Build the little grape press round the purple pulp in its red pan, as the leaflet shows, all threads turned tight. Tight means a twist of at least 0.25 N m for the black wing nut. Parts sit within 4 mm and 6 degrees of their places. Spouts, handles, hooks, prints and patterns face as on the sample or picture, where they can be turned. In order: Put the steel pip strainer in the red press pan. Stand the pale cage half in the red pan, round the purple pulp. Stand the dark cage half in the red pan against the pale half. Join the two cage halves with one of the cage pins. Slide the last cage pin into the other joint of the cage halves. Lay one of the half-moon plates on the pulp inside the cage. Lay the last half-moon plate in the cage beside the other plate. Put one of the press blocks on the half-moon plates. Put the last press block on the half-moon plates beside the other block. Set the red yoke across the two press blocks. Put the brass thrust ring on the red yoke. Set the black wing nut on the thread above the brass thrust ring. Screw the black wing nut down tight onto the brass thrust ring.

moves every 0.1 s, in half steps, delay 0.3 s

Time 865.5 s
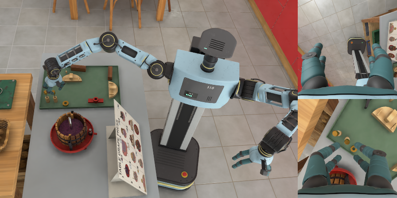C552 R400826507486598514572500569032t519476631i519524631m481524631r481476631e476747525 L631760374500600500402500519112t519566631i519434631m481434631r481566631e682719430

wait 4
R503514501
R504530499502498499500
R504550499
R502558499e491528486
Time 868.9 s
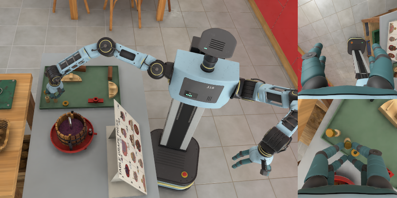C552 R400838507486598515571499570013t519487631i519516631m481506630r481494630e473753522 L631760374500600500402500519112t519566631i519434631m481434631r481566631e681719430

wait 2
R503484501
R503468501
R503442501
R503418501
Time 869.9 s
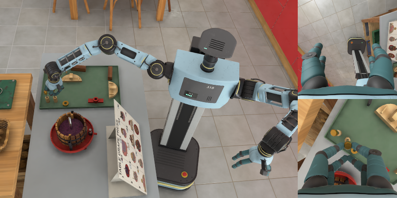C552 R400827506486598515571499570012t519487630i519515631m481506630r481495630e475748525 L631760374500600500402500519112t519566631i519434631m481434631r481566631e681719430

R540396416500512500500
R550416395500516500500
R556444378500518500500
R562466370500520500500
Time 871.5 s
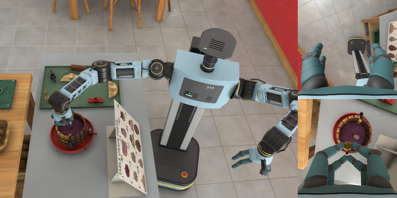C552 R429802437493598520591498540012t519487630i519515631m481506630r481495630e469767494 L631760374500600500402500519112t519566631i519434631m481434631r481566631e682719430

R512524479
hold
hold
hold
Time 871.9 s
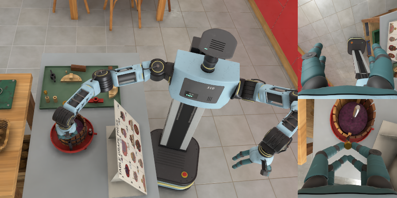C552 R435806424493598520594499535012t519487630i519515631m481506630r481495630e471769481 L631760374500600500402500519112t519566631i519434631m481434631r481566631e682719430

hold
hold
hold
hold
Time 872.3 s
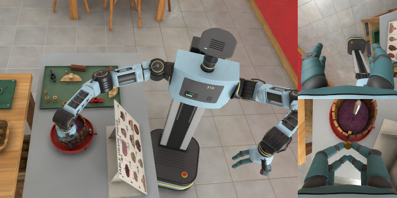C552 R435807423493598520594499535012t519487630i519515631m481506630r481495630e472770480 L631760374500600500402500519112t519566631i519434631m481434631r481566631e682719430

R503512503
R503526503502500499500
R503538501
R501546502
R501548502
R503550503
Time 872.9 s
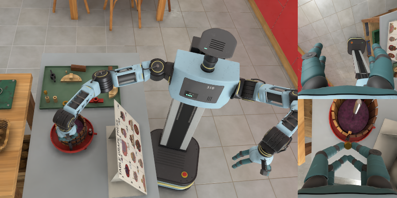C552 R435810424493598520594499535012t519487630i519515631m481506630r481495630e472771480 L631760374500600500402500519112t519566631i519434631m481434631r481566631e682719430

R503550503
R503550503
R503550503
R503548501
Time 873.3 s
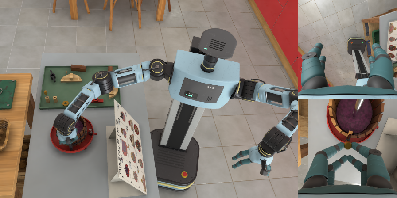C552 R435817423494598521594499535012t519487630i519515631m481506630r481495630e472772481 L631760374500600500402500519112t519566631i519434631m481434631r481566631e682719430

R503540501
R503532501
hold
R503508503
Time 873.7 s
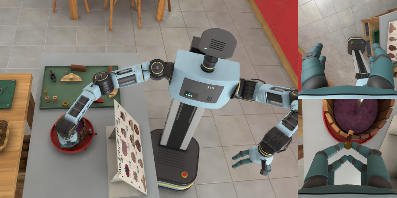C552 R435826424494598521594499535012t519487630i519515631m481506630r481495630e472775481 L631760374500600500402500519112t519566631i519434631m481434631r481566631e682719430

hold
hold
hold
R503498501t500509497i500484494m500488494r500512494
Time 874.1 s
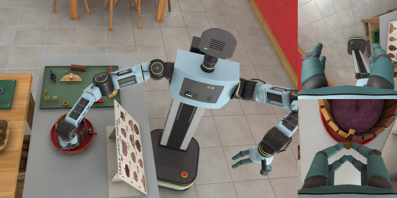C552 R435830423494598521594499535012t519487630i519515631m481506630r481495630e472776481 L631760374500600500402500519112t519566631i519434631m481434631r481566631e682719430

Rt500503499i500495498m500496498r500504498
Rt500499500i500501500m500501500r500499500
Rt500497500i500503500m500503500r500497500
Rt500495500i500505500m500505500r500495500
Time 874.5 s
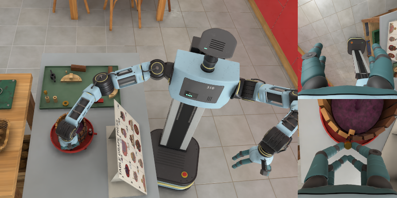C552 R435830423494598521594499535013t519487630i519516631m481506630r481495630e472776481 L631760374500600500402500519112t519566631i519434631m481434631r481566631e682719430

Rt500489500i500510500m500514501r500486501
Rt500492500i500507500r500486501
Rt500496500i500502500m500511501
Rr500494500
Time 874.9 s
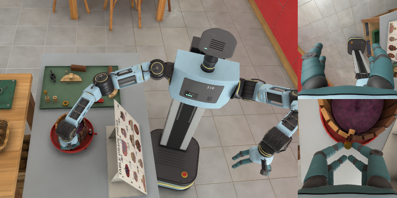C552 R435830423494598521594499535024t519481631i519521631m481512630r481489630e472776481 L631760374500600500402500519112t519566631i519434631m481434631r481566631e682719430

hold
hold
Rm500501500r500499500
hold
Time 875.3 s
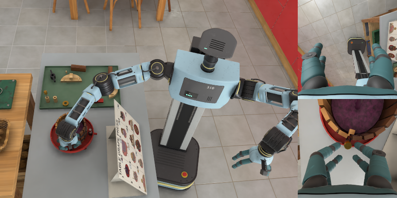C552 R435830423494598521594499535030t519477631i519523631m481522631r481478631e472776481 L631760374500600500402500519112t519566631i519434631m481434631r481566631e682719430

hold
R503480503t500499501i500501500m500501500r500499500
R501456504
R493422511500494500500t500499500r500499500
R480398522500486500500
R455400546503470501500
R429416570506454504500
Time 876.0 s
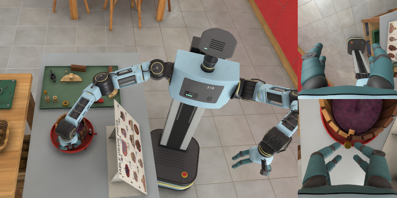C552 R435826424494598521594499535032t519476631i519524631m481524631r481477631e472774482 L631760374500600500402500519112t519566631i519434631m481434631r481566631e682719430

R411446589508440506500
R400470601506432506500
R399488610506428506500
R403494615507426508500
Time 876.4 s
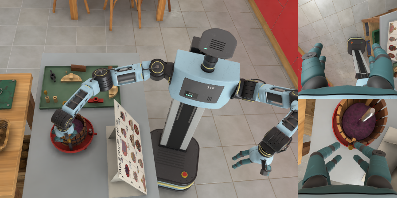C552 R429813429490597520588499547032t519476631i519524631m481524631r481476631e471770485 L631760374500600500402500519112t519566631i519434631m481434631r481566631e682719430

R410496621506424511500
R418496627504424511500
R427494634503424509500
R435494640501424510500e529430611
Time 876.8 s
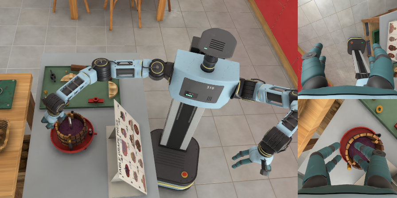C552 R411810448479596518560499580032t519476631i519524631m481524631r481476631e469763502 L631760374500600500402500519112t519566631i519434631m481434631r481566631e682719430

R445494645501424510500e535438604
R453496648500424511500e543452602
R463498651500426511500e548468598
R470502653497428510500
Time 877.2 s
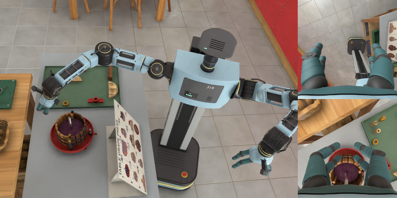C552 R398810469468594508522499598032t519476631i519524631m481524631r481476631e472752519 L631760374500600500402500519112t519566631i519434631m481434631r481566631e682719430

R477520650497430510500
R480540641497434510500
R485568614498446507500
R489584582499460504500
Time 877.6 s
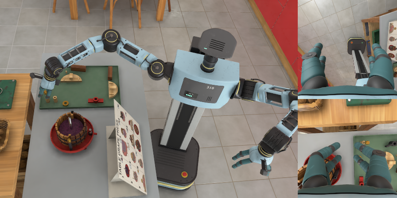C552 R393810489463593495486500599032t519476631i519524631m481524631r481476631e478748531 L631760374500600500402500519112t519566631i519434631m481434631r481566631e681719430

R495580546
R500560523501488502500
R501534510
hold
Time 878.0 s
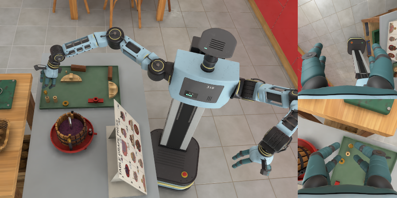C552 R390820509463591480454501589032t519476631i519524631m481524631r481476631e482755539 L631760374500600500402500519112t519566631i519434631m481434631r481566631e681720430

R503504503
hold
hold
hold
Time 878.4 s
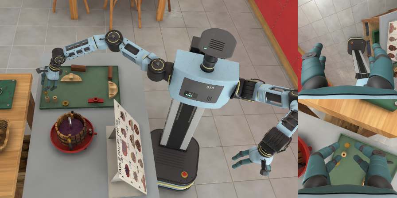C552 R389827511463591479452500587032t519476631i519524631m481524631r481476631e482757539 L631760374500600500402500519112t519566631i519434631m481434631r481566631e681719430

hold
hold
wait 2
R503512501
R503528501501500502500
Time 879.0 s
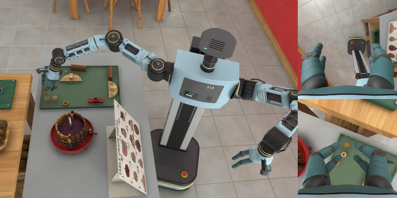C552 R389827511463591479452500587032t519476631i519524631m481524631r481476631e482757539 L631760374500600500402500519112t519566631i519434631m481434631r481566631e681719430

R502548499
R503558501
R503554501e493528492
R503542503
R503526501
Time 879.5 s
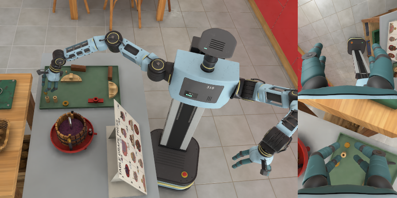C552 R389832511463591480452500587032t519476631i519524631m481524631r481476631e481759538 L631760374500600500402500519112t519566631i519434631m481434631r481566631e681719430

hold
hold
hold
R503498501
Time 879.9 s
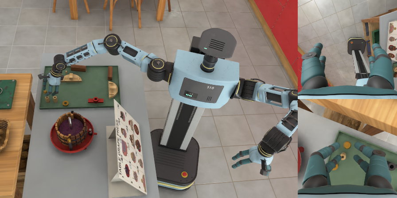C552 R389839511463591480452500587032t519476631i519524631m481524631r481476631e480762537 L631760374500600500402500519112t519566631i519434631m481434631r481566631e681719430

hold
Rt500504500i500495500m500495500r500505500
hold
Rt500504500i500495500m500495500r500505500
Rt500504500i500495500m500495500r500505500
Rt500504500i500495500m500495500r500505500
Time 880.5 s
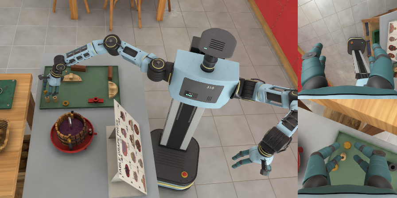C552 R389839511463591480452500587029t519478631i519522631m481522631r481478631e480762537 L631760374500600500402500519112t519566631i519434631m481434631r481566631e681719430

Rt500504500i500495500m500495500r500505500
Rt500504500i500495500m500495500r500505500
Rt500504500i500495500m500495500r500505500
Rt500499500i500500499m500495500r500505500
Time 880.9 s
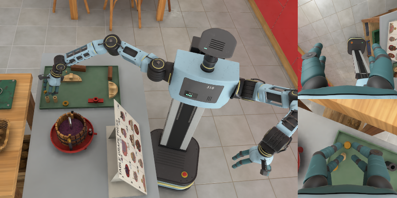C552 R389839511463591480452500587018t519483631i519516631m481516631r481484631e480762537 L631760374500600500402500519112t519566631i519434631m481434631r481566631e681719430

Ri500500499m500495500r500505500
Rm500495500r500505500
Rm500495500r500505500
Rt500501500i500499500m500499500r500501500
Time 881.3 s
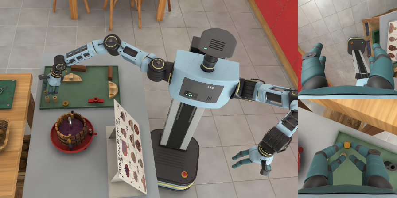C552 R389839511463591480452500587016t519483631i519515631m481511631r481489631e480762537 L631760374500600500402500519112t519566631i519434631m481434631r481566631e681719430

Rt500506498i500492497m500492496r500507496
Rt500511496i500484494m500485492r500514492
Rt500513495i500480491m500481489r500518490
Rm500482490
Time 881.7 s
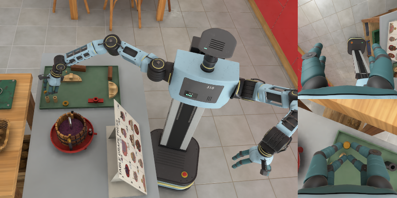C552 R389839511463591480452500587017t519483631i519515631m481507632r481493631e480762537 L631760374500600500402500519112t519566631i519434631m481434631r481566631e681719430

hold
Ri500482492m500483491
hold
hold
R503484501
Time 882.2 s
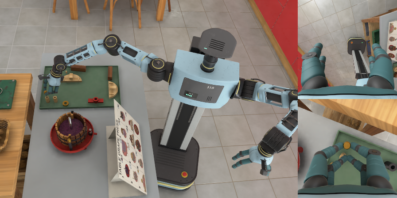C552 R389839511463591480452500587012t519485630i519513630m481505630r481494630e480762537 L631760374500600500402500519112t519566631i519434631m481434631r481566631e681719430

R503470501
R503444501
R506424500500498500500
R517406490500488500500
R533398480500474500500
R554402462498456501500
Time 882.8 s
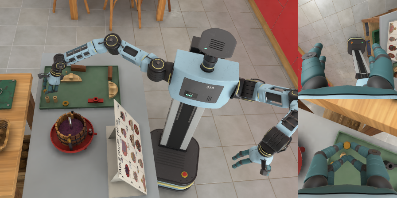C552 R389834511463591480452500587012t519485630i519513630m481505630r481494630e481759539 L631760374500600500402500519112t519566631i519434631m481434631r481566631e681719430

R572412447498440501500
R585428436498428501500e532492535
R592440431499422498500e525502527
R593450428499422498500
